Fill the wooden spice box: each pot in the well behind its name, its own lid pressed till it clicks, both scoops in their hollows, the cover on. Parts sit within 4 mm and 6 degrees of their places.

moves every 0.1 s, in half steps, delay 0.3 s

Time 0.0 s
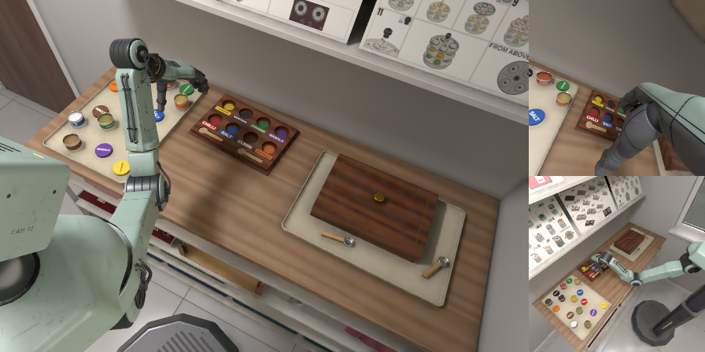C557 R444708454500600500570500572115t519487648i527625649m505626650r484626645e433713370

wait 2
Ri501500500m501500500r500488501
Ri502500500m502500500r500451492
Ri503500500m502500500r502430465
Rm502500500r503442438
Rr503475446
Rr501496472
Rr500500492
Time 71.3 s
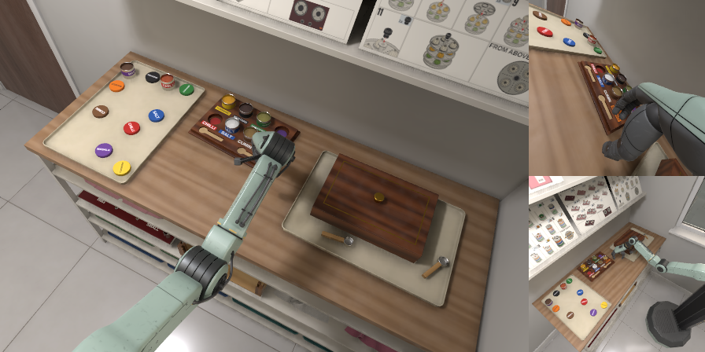C557 R501742422500600500486500599060t519516649i531596650m508596650r487549580e468707321

B532502560
R496498502 B533502561
B533502562
B533502562
B533502560
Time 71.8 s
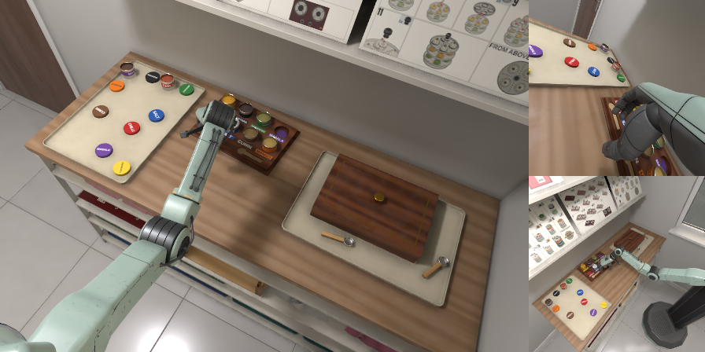C557 R452742446500600500466500594060t519516649i531596650m508596650r487549580e441707341

B531502557
B528502553
R501500498 B525501546
B521501538
B517501531
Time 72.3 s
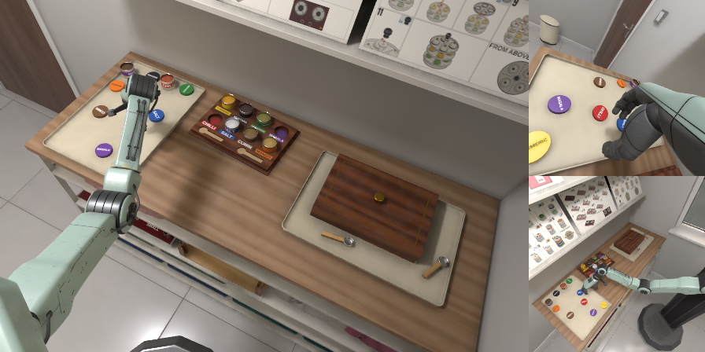C557 R393742460500600500445500583060t519516649i531596650m508596650r487549580e407707356

R504498498 B512501524
B507501514
R506498499 B504501504
B506501496
B514500489
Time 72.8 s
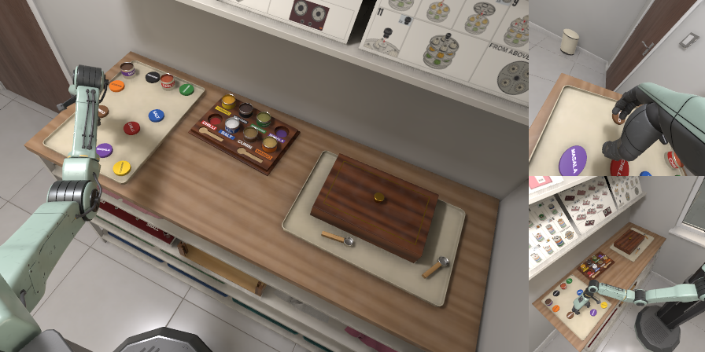C557 R361742462500600500435500576060t519516649i531596650m508596650r487549580e390707360

B524500481
B533500473
R496504505 B540499467
R503502502 B546499461
B551498458
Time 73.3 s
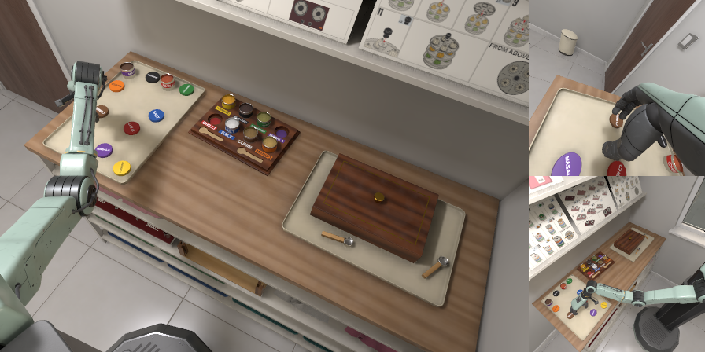C557 R362741469500600500437500578060t519516649i531596650m508596650r487549580e388707367

B556498454
B559497452
B560497452
B559497454
B558497455
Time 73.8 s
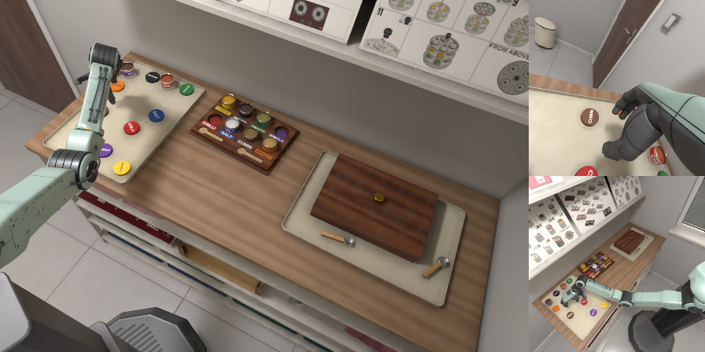C557 R373741491500600500448500586060t519516649i531596650m508596650r487549580e385707385

B554497458
B550498462
B544498468
B537498472
B529499479
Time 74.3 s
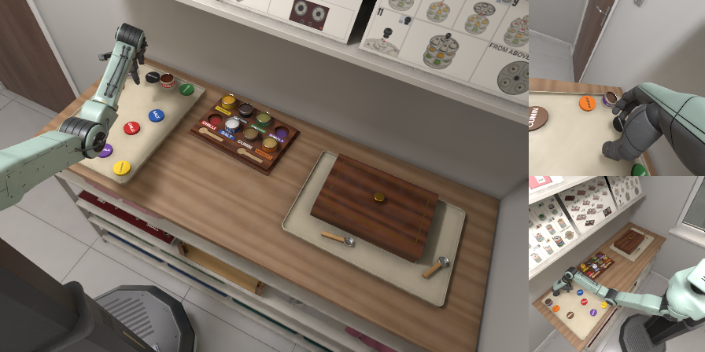C557 R393742520500600500466500594060t519516649i531596650m508596650r487549580e384707415

R501496496 B520499487
R497496498 B511499493
hold
hold
hold
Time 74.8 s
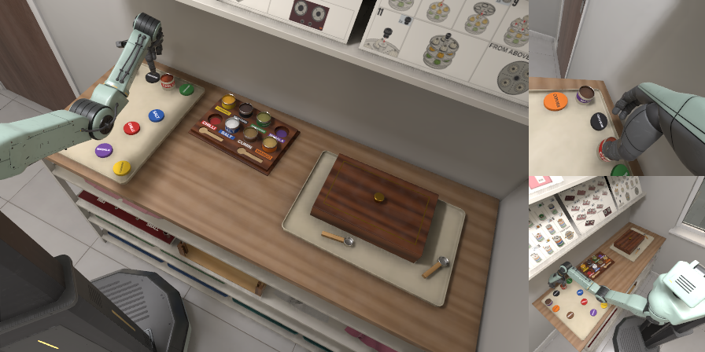C557 R403742532500600500474500597060t519516649i531596650m508596650r487549580e386707427

hold
R499502502
hold
hold
hold
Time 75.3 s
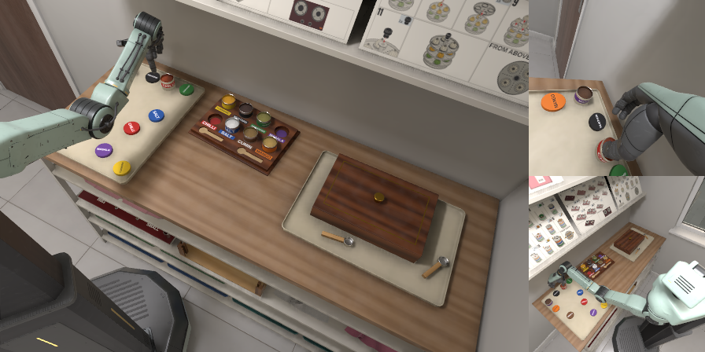C557 R403742532500600500474500597060t519516649i531596650m508596650r487549580e385707427

R510508500
R521520499
R537536499500502500500
R547548499
R538544497500502500500
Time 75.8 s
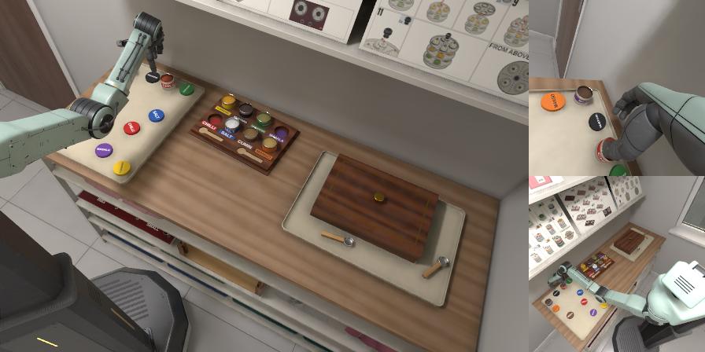C557 R404743532500600500474500597060t519516649i531596650m508596650r487549580e386707426

R520532498
R506516499
hold
hold
hold
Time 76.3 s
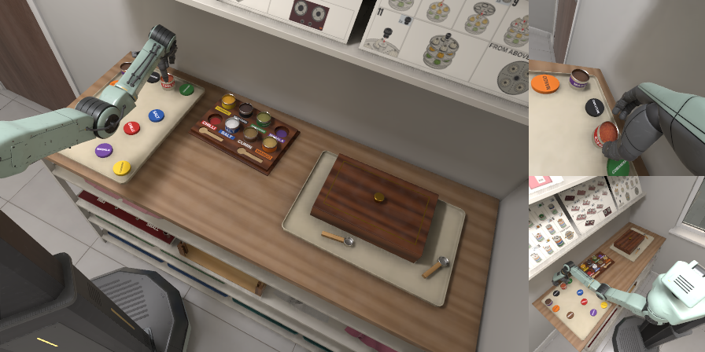C557 R413753532500600500475500597060t519516649i531596650m508596650r487549580e390705426

hold
hold
hold
R501510498
R501522498t500502500i499498500m500498500
R501534498500502500500t500505500i499495500m500494500
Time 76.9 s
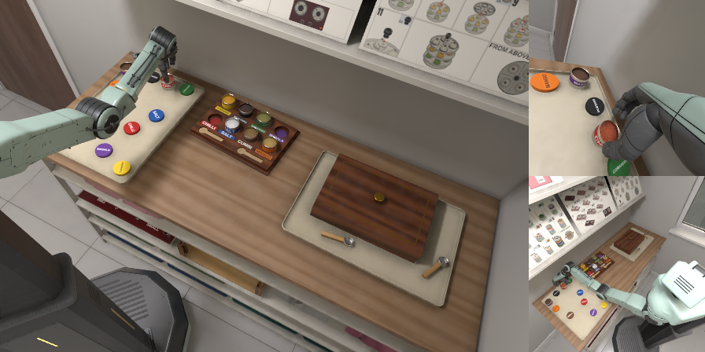C557 R413754532500600500475500597060t519516649i531596650m508596650r487549580e390706426

R500540500t500505500i500495500
R498534499t500505500i500495500m500494500
R498520499t500504500i500495500m500494500
R500508500t500499500i500495500m500499500
Ri500499500
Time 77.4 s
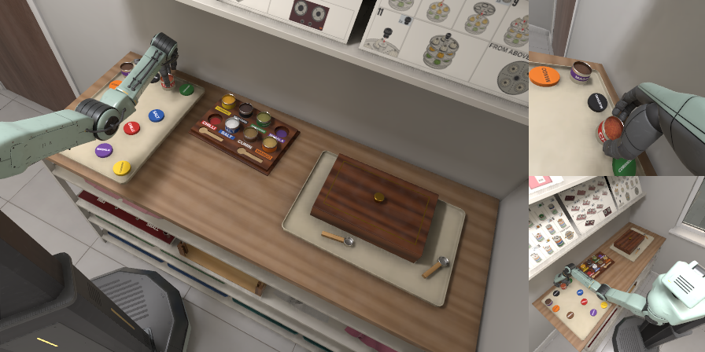C557 R413761531500600500476500597051t520521649i531591650m508590650r487549580e390707425

Rt501511498i500496499m500495498r500500499
Rt502523495i499492498m499489496r500500496
R501488498t502530493i499487497m499486495
R505474494r500500496
R523462477i498486497m500485496r500500497
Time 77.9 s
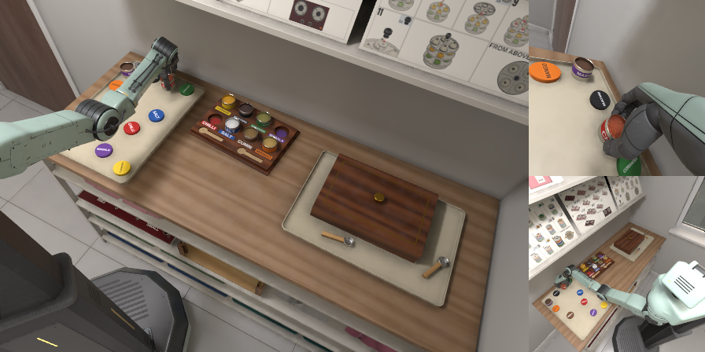C557 R413763531500600500476500597048t520521649i531587650m508588650r487549579e390707425

R545456459500500497500r500500497
R563464443501500496500r500501497
R575478432
R578488427500498497500m500486496r500501497
R578494427499498494500
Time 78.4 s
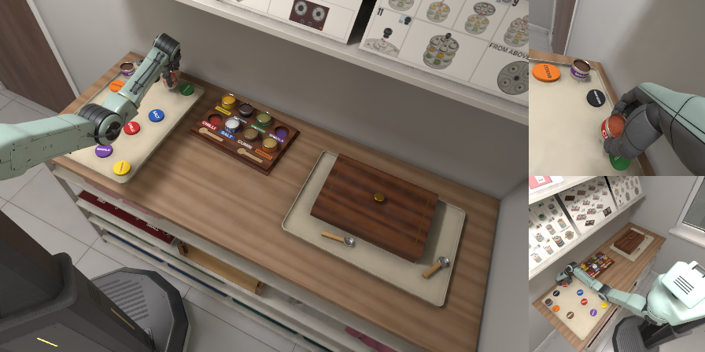C557 R420755525502600501476500597045t520523648i531587650m508587650r487549573e393711420

R578498427r500501497
R578500427500500497500
R580502428501500496500
R577504429499500494500t501528493r500501499
R572504435
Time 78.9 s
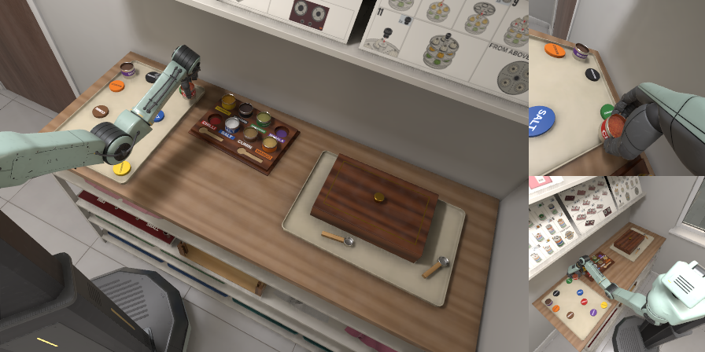C557 R442752505506600502476499597045t520523648i531587650m508587650r487550569e402717408

R562506442500500497500
R545508459
R527510476
hold
R501500498
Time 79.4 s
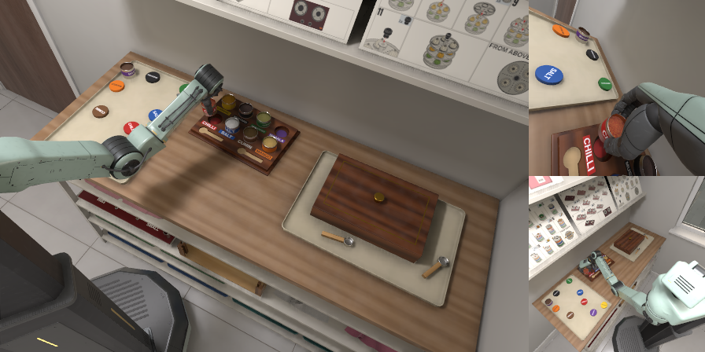C557 R462754488509600503475499597045t519523648i531587650m508587650r487552567e409719400

hold
R498500499
hold
hold
hold
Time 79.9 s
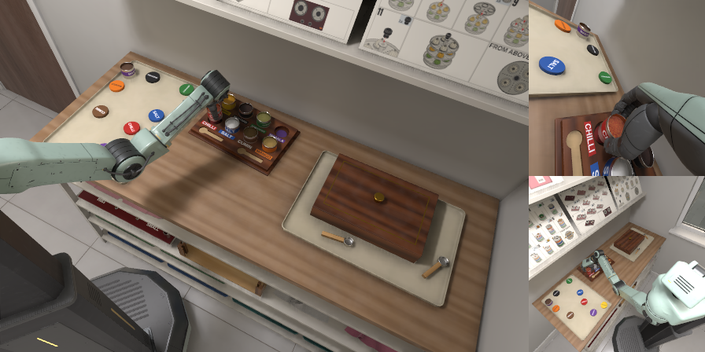C557 R464755485509600502475500597045t520523648i531587650m508587650r487552567e410719399

R500508500
R500516500
R500516500
R499510502503500500500
R494506498
R492504497500500500500
